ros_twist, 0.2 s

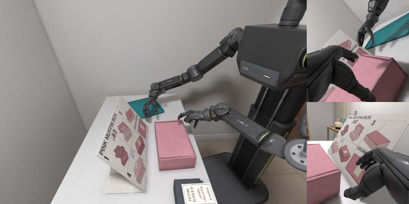R 567 -241 110, -2 66 -75, 86 39 32, 58, tips 12 4 105, 18 74 105, 3 75 105, -11 75 102, -23 76 91. L 408 -67 139, 32 -25 -91, -72 56 -40, 81, tips 13 9 104, 20 -89 105, 5 -89 106, -8 -34 58, -18 -32 52. Base. Camera 722 469 661, -19 -82 -54, -97 25 -4

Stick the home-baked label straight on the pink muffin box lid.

right_twist: {linear: {x: -0.037, y: 0.028, z: 0.042}, angular: {x: -0.16, y: -0.28, z: 0.17}}
right_gripper: {position: 0.058}
right_thumb: {thumb_x: 0.000, thumb_y: 0.000, thumb_z: 0.000}
right_index: {index_x: 0.000, index_y: 0.000, index_z: 0.000}
right_middle: {middle_x: 0.000, middle_y: 0.000, middle_z: 0.000}
right_ring: {ring_x: 0.000, ring_y: 0.000, ring_z: 0.000}
right_little: {little_x: 0.000, little_y: 0.000, little_z: 0.000}
left_twist: {linear: {x: 0.002, y: 0.192, z: -0.003}, angular: {x: -0.10, y: -0.21, z: 0.22}}
left_gripper: {position: 0.064}
left_thumb: {thumb_x: 0.000, thumb_y: -0.019, thumb_z: -0.005}
left_index: {index_x: 0.000, index_y: 0.052, index_z: 0.001}
left_middle: {middle_x: 0.000, middle_y: 0.047, middle_z: 0.000}
left_ring: {ring_x: 0.000, ring_y: 0.000, ring_z: 0.000}
left_little: {little_x: 0.000, little_y: 0.000, little_z: 0.000}
cmd_vel: {linear: {x: 0.000, y: 0.000}, angular: {z: 0.00}}
